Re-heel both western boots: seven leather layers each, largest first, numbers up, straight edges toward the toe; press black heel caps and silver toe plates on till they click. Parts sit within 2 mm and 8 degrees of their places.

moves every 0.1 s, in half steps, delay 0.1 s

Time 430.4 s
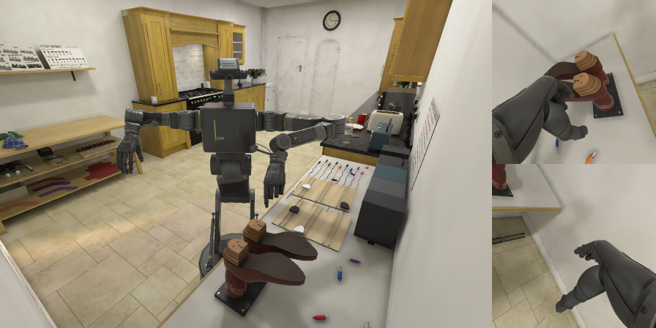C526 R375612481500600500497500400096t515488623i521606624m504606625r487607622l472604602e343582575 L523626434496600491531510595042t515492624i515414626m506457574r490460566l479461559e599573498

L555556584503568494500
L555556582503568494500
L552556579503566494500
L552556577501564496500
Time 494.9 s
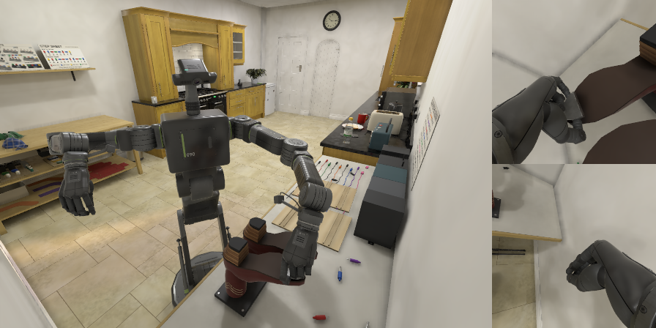C526 R375612398500600500536500407000t515541624i521551626m504550625r488551622l473553610e309582472 L533636358507600495557500582027t517481606i517424606m506455563r490457556l478458551e547586456

L497506501
L496504500
L493504500
L493502500
L494502501
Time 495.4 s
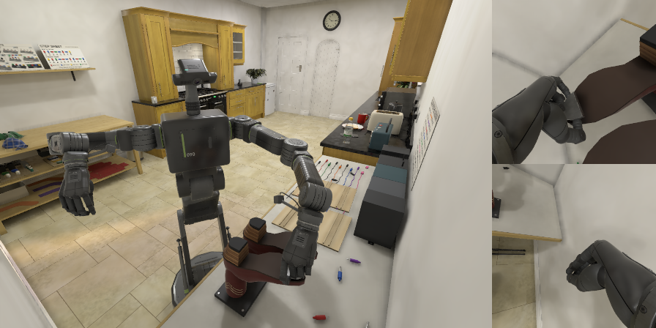C526 R375612398500600500536500407000t515541624i521551626m504550625r488551622l473553610e309582472 L533636358507600495557500582027t516481606i517424606m506455563r490457556l478458551e547586456

L499504502
hold
L499506502
L502506501
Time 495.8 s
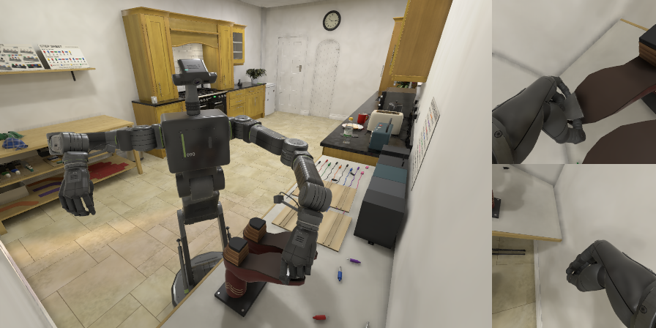C526 R375612398500600500536500407000t515541624i521551626m504550625r488551622l473553610e309582472 L532636359507600495557500582027t516481606i517424606m506455563r490457556l478458551e547586456

L499506502
L494504501
L493504500
L492502502
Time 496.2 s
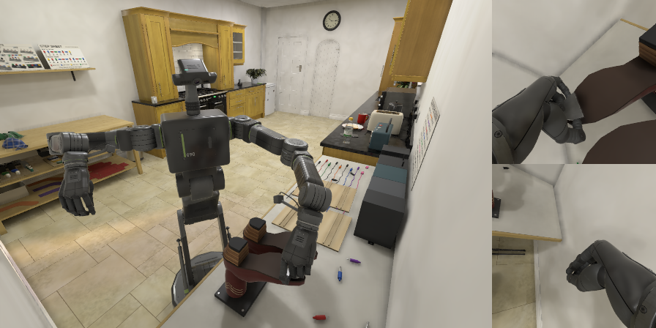C526 R375612398500600500536500407000t515541624i521551626m504550625r488551622l473553610e309582472 L532636359507600495557500582027t516481606i517424606m506455563r490457556l478458551e547586456

L492500502
L496502502500500500500
L499504502
L502504501
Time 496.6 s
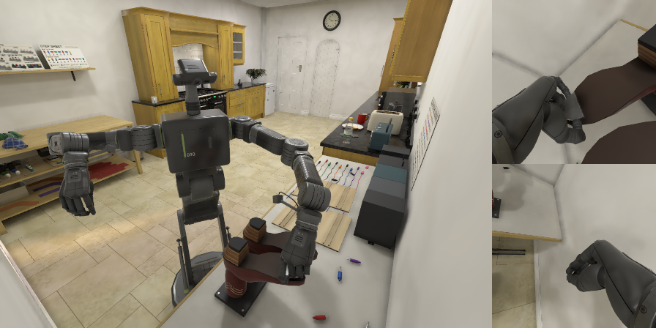C526 R375612398500600500536500407000t515541624i521551626m504550625r488551622l473553610e309582472 L532636359507600495557500582027t516481607i517424606m506455563r490457556l478458551e547586456

L502506501
hold
L499506502
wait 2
L502500501t500492499i501508499
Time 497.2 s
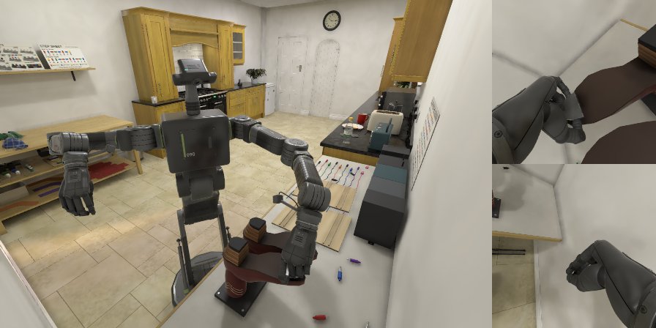C526 R375612398500600500536500407000t515541624i521551626m504550625r488551622l473553610e309582472 L532636359507600495557500582027t516481606i517424606m506455563r490457556l478458551e548586456

L499500502t500500501i500501500
Lt500501500i500499500
L502498501t500501500i500499500
L502484501t500502500i500498502
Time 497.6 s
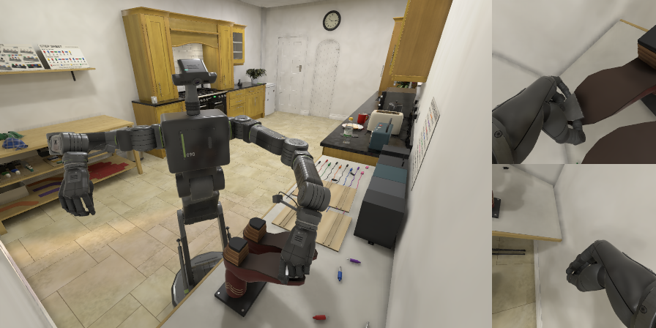C526 R375612398500600500536500407000t515541624i521551626m504550625r488551622l473553610e309582472 L532636359507600495557500582029t516483607i516422607m506455563r490457556l478458551e548586456

L502472501t499503502i499498504
L501476503t499503504i499497506
L502490504t499503504i499499503m500501502r500501501l500501501
Lm500501506r500500503l500500503
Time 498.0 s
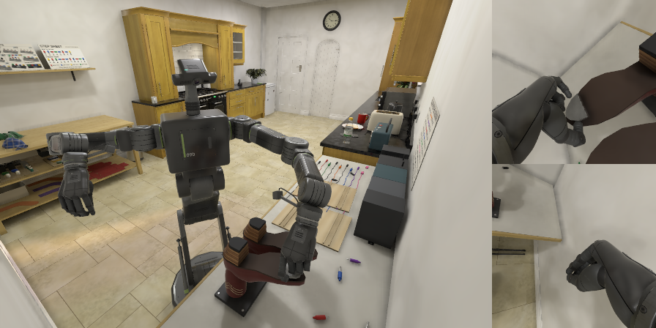C526 R375612398500600500536500407000t515541624i521551626m504550625r488551622l473553610e309582473 L532632359507600496557500582034t515486610i515419612m506455563r490457556l478458551e548585456

Lm500502507r500501504l500501504
Lm500501507r500501503l501503504
Li500499500m500500506r500503504l501502505
L501486503r500502504
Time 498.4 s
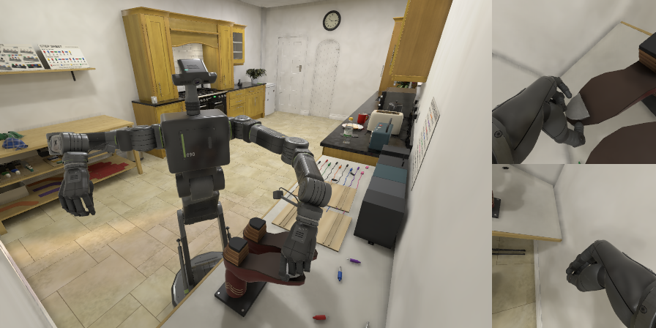C526 R375612398500600500536500407000t515541624i521551626m504550625r488551622l473553610e309582472 L532632359507600496557500582034t515488611i515419612m506457571r490458560l478461556e548585456

L502466504r500502503
L512448519501500503500m500500501r500500502l500500502
L523442543503498507500r500500502
L533448561504498509500
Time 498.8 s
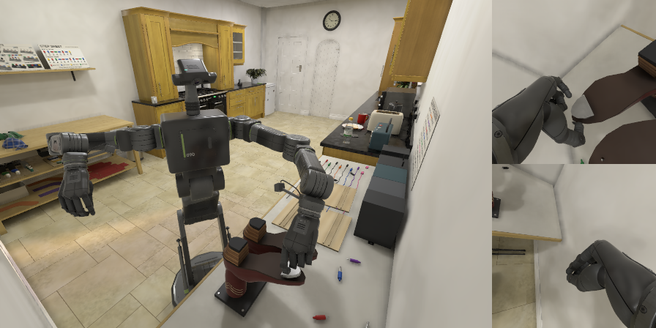C526 R375612398500600500536500407000t515541624i521551626m504550625r488551622l473553610e309582472 L533625361506600496557500582035t515488611i515419612m506457574r490460564l478461559e549582457

L538460568504498509500
L531484560505500508500e541494544
L521504542506500506500e526500535
L512512522e513502517
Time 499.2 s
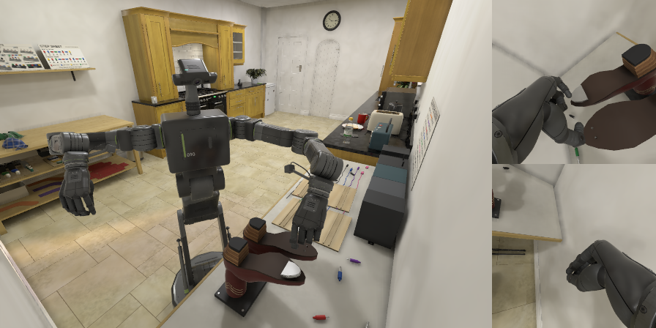C526 R375612398500600500536500407000t515541624i521551626m504550625r488551622l473553610e309582472 L540619373501600499556501583035t515488611i515418612m506457574r490460566l478461560e559580468

L505506508
hold
hold
hold
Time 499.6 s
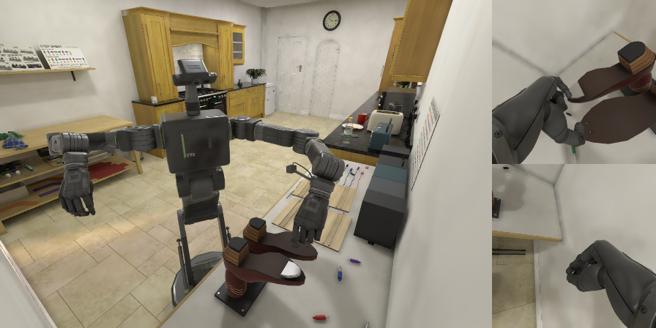C526 R375612398500600500536500407000t515541624i521551626m504550625r488551622l473553610e309582472 L540620375500600500556500583035t515488611i515418612m506457574r490460566l478461560e561580470

B501499500
B507491500
B516479501
B524469502
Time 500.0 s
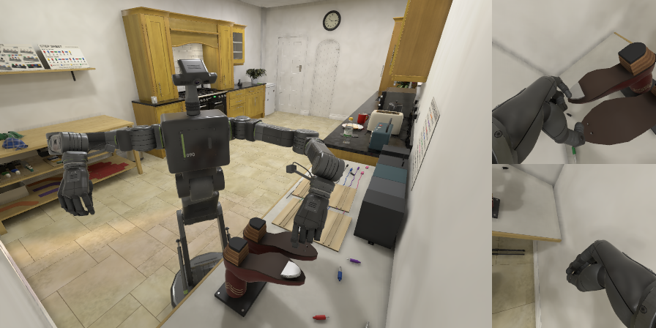C526 R374611397500600499536499407000t515541624i521551626m504550625r488551622l473553610e308582471 L540620374499600499556501583035t515488611i515418612m506457574r490460566l478461560e560580469

B527466503
B523471502
B514482501
hold
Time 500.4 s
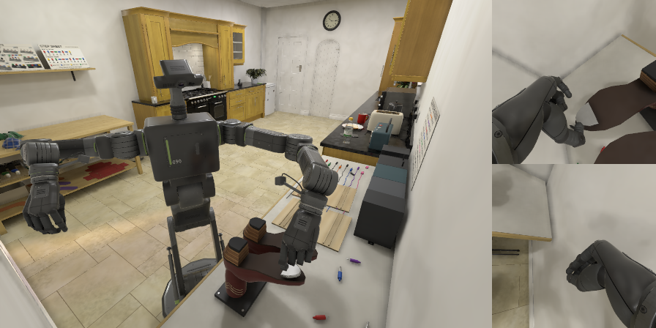C526 R364613378501600501536500407000t515541624i521551626m504550625r488551622l473553610e300582456 L529621356500600501555499583035t515488611i515418612m506457574r490460566l478461560e551580455

hold
hold
hold
hold
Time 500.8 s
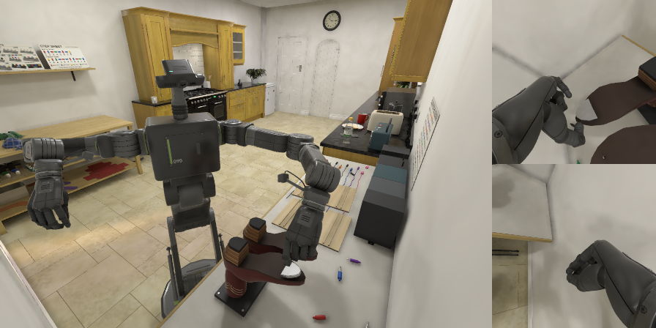C526 R366611383500600499536499407000t515541624i521551626m504550625r488551622l473553610e299582454 L532620361499600499555501584035t515488611i515418612m506457574r490460566l478461560e551580455

hold
hold
hold
hold
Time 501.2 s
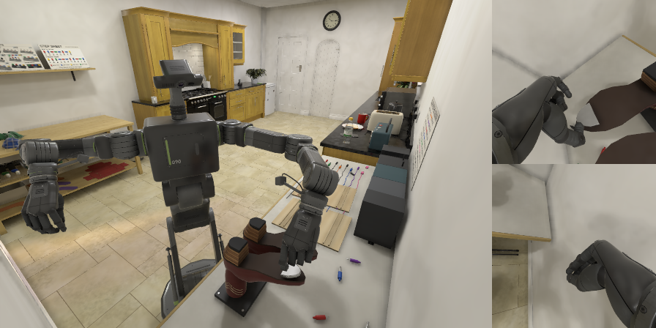C526 R365612380500600500536500407000t515541624i521551626m504550625r488551622l473553610e299582454 L530620358500600500555500583035t515488611i515418612m506457574r490460566l478461560e550580453

L505520510
L504546509
L502558508
L502552504
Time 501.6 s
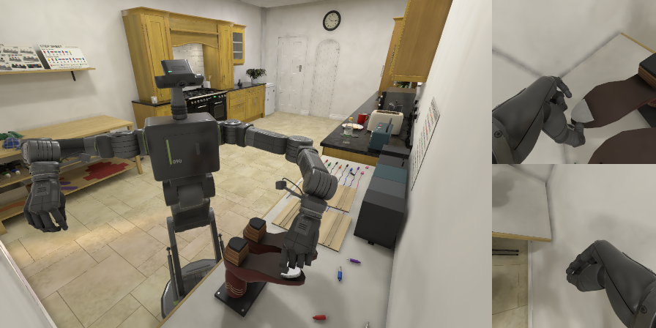C526 R365612381500600500536500407000t515541624i521551626m504550625r488551622l473553610e299582454 L531626359500600500555500584035t515488611i515418612m506457574r490460566l478461560e551582454

L502542504
L502530504
L502514504497500501500
hold
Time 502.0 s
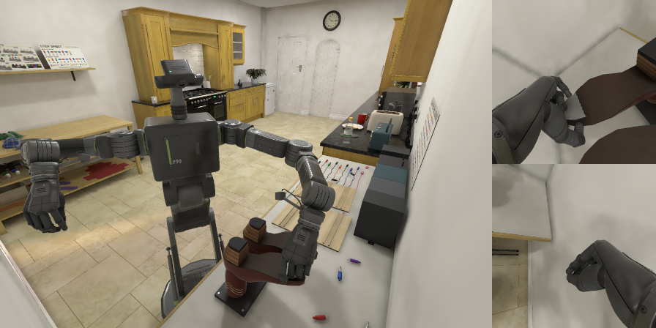C526 R365612380500600500536500407000t515541624i521551626m504550625r488551622l473553610e299582454 L531634360500600500555500584035t515488611i515418612m506457574r490460566l478461560e551587455

hold
hold
L498502499t501498497i500503496
L495502497t502492496i501509496
Lt500498500i500502500
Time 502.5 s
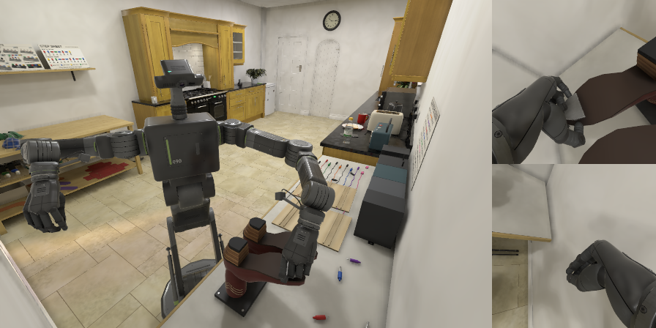C526 R365612380500600500536500407000t515541624i521551626m504550625r488551622l473553610e299582454 L531635360500600499555501584033t515487610i515420610m506457574r490460566l478461560e552587456

Lt500495499i500504499m500500499r500499499l501500498
Lt500493499i501507498m500500497r500500497
Lt501490497i502510496l501500497
Li501508497m500500497r500500497
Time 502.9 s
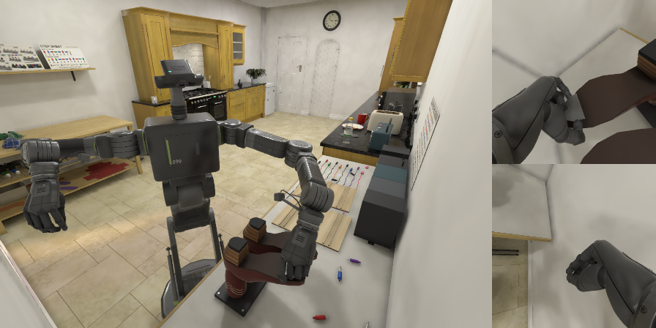C526 R365612380500600500536500407000t515541624i521551626m504550625r488551622l473553610e299582454 L530635359499600499555501584028t515483608i516424609m506457572r490460563l479461558e551588455

L502496501t501490496i501509496m500500497r500500497l501500497
L502480501m500500497r500500497
L502462504502500501500m500500497r500500497l500500498
L513448520504500505500t501491498m500500497r500500497l500500498e510474511
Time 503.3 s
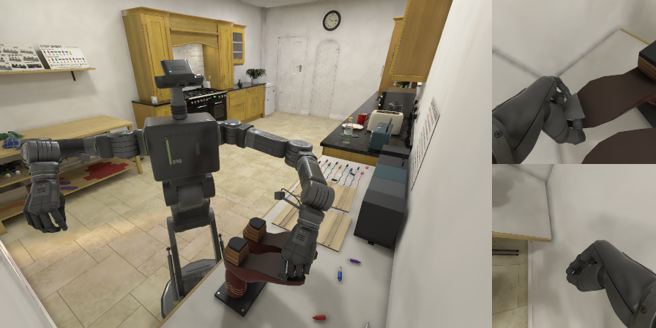C526 R365612380500600500536500407000t515541624i521551626m504550625r488551622l473553610e299582454 L530631359499600500555501584026t516482607i516423608m506457568r490460560l479461555e551586455

L530446538507500511500e518474521
L549462564512502519500m500500497r500499498l500499498
L564488583517502522500
L563510580517502522500
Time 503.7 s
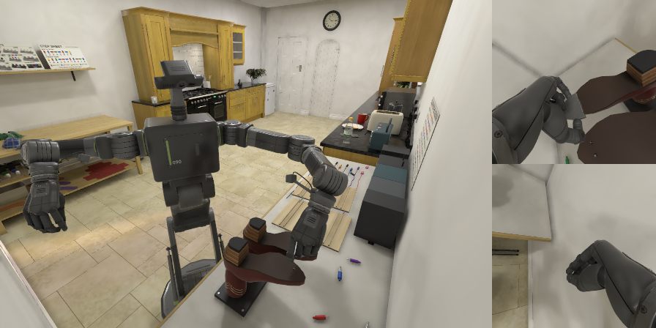C526 R365612380500600500536500407000t515541624i521551626m504550625r488551622l473553610e299583454 L537624369490599506555501583027t516482607i516424607m506457565r491460558l479460553e555583460

L549528562513502520500t500491498m500499498r499499499l500499499
L529538537
L510538514504500505500
L499522502m500499500r500498499l500499499
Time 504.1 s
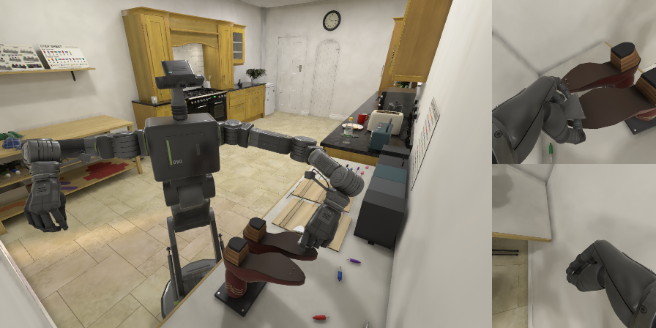C526 R365612381500600500536500407000t515541624i521551626m504550625r488551622l473553610e299583454 L545630380479597513556501583027t516482607i516424607m506456563r490459557l478459552e559587468

hold
hold
L501498503
hold
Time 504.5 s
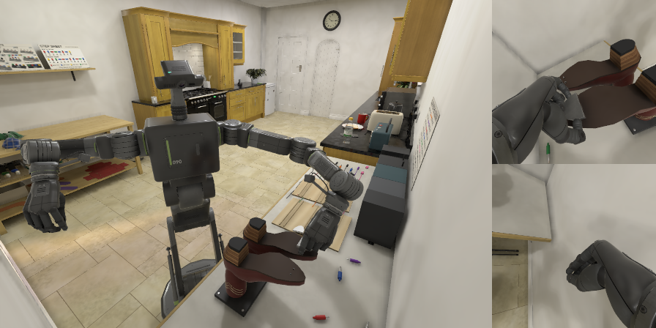C526 R365612380500600500536500407000t515541624i521551626m504550625r488551622l473553610e299583454 L545632380479597514556500583028t516482607i516424607m506455563r490457556l478458551e558589467

L502502501498500496500
L502506501495498492500
L502508504495498490500
L504508505494498491500
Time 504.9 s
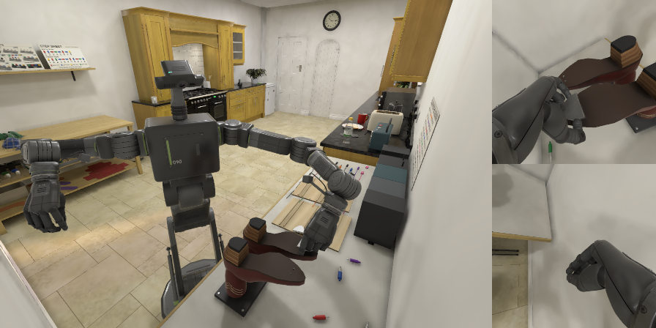C526 R365612380500600500536500407000t515541624i521551626m504550625r488551622l473553610e299583454 L545633380482598512555500583028t516482607i516424607m506455563r490457556l478458551e559589468

L502508504495498492500e506494513
L502506501
hold
L500504500
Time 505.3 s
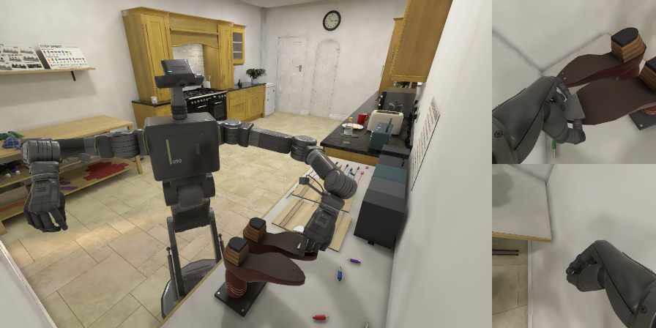C526 R365612380500600500536500407000t515541624i521551626m504550625r488551622l473553610e299582454 L546635380486599509555500584028t516482607i516424607m506455563r490457556l478458551e560588471

L499504502
hold
L502500501
hold
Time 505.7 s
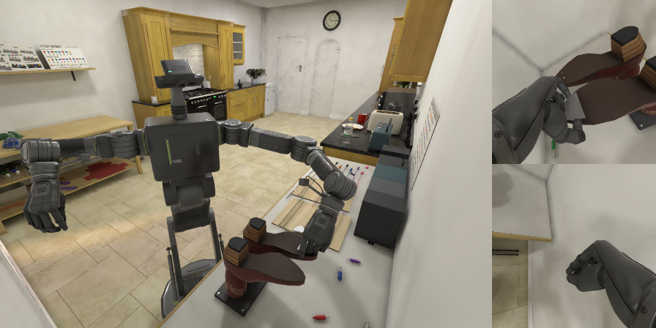C526 R365612380500600500536500407000t515541624i521551626m504550625r488551622l473553610e299582454 L546635380486599509555500584028t516482607i516424607m506455563r490457556l478458551e560588471

hold
hold
hold
hold
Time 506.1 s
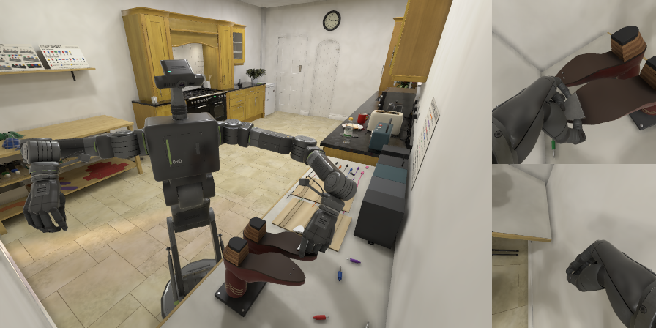C526 R365612380500600500536500407000t515541624i521551626m504550625r488551622l473553610e299582454 L546635380486599509555500584028t516482607i516424607m506455563r490457556l478458551e560588471

L498500499
hold
hold
L499498502t500492499
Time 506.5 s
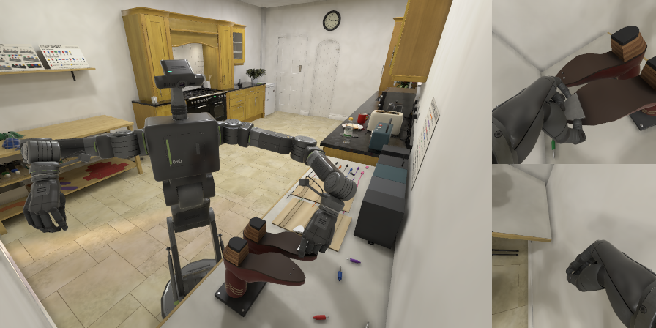C526 R365612380500600500536500407000t515541624i521551626m504550625r488551622l473553610e299582454 L546636380486599509555500584027t516482607i516424607m506455563r490457556l478458551e560588471

Lt500497499i500504499
L500496500t501500500i500500501
L502494501t500501500i500499500
L502482501t500502500i500499500
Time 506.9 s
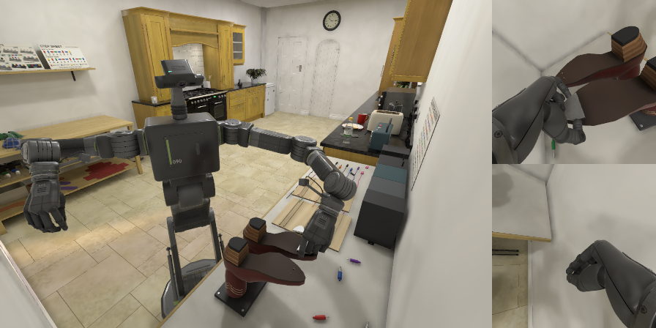C526 R365612380500600500536500407000t515541624i521551626m504550625r488551622l473553610e299582454 L546635380486599509555500584029t516482607i516422608m506455563r490457556l478458551e560588471

L501472503t499503501i500499501
L499476502t499504504i499497505
Lt499504504i499497505
Li499498502m500501505r500501502l500501501
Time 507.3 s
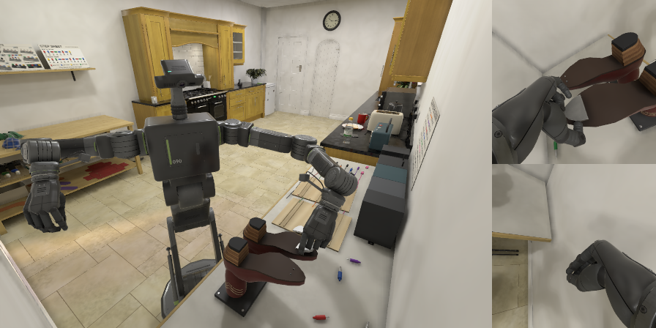C526 R365612380500600500536500407000t515541624i521551626m504550625r488551622l473553610e299582454 L546631380486599509555500584034t515486609i515419611m506455563r490457556l478458551e560587471

Lt500501501m500502507r500502506l501502505
Li500500499m500502508r500501505l500502504
Lm500500506r500501503l501501506
L502490501m500500504r500502503
